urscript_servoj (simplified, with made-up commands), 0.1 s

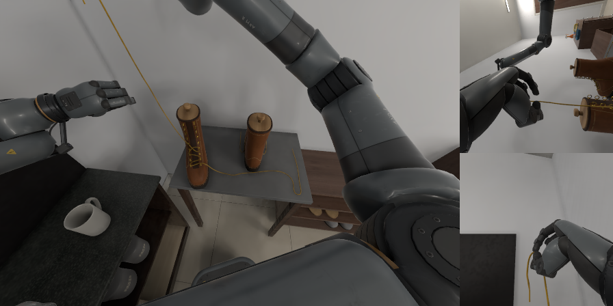R joints 86 43 -42 86 137 -14 -6, 606 133 674, -4 98 -19, 53 18 83, 0, tips 17 38 108, 24 51 109, 6 45 65, -13 42 58. L joints 75 92 -88 109 28 48 10, 578 147 397, 65 -66 -37, 44 73 -52, 4, tips 17 -32 108, 25 -61 109, 6 -44 75, -13 -40 67. Torso joints 635. Base. Camera 125 -20 630, 62 -17 -76, -27 -96 0
right: servoj([1.4978, 0.7439, -0.7267, 1.4984, 2.3835, -0.2487, -0.1057])
right: rq_move(255)
right: set_thumb([0.017, 0.038, 0.108])
right: set_index([0.024, 0.051, 0.109])
right: set_middle([0.006, 0.045, 0.065])
right: set_ring([-0.013, 0.042, 0.058])
left: servoj([1.3013, 1.6051, -1.5440, 1.9085, 0.4886, 0.8454, 0.1825])
left: rq_move(244)
left: set_thumb([0.017, -0.032, 0.108])
left: set_index([0.025, -0.061, 0.109])
left: set_middle([0.006, -0.044, 0.075])
left: set_ring([-0.013, -0.040, 0.067])
set_torso([0.635])
set_base([0.000, 0.000, 0.0000])

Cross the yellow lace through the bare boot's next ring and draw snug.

right: rq_move(254)
right: set_thumb([0.018, 0.043, 0.106])
right: set_index([0.024, 0.047, 0.107])
left: rq_move(245)
left: set_thumb([0.017, -0.032, 0.107])
left: set_middle([0.006, -0.043, 0.075])
set_base([0.000, 0.000, -0.0001])
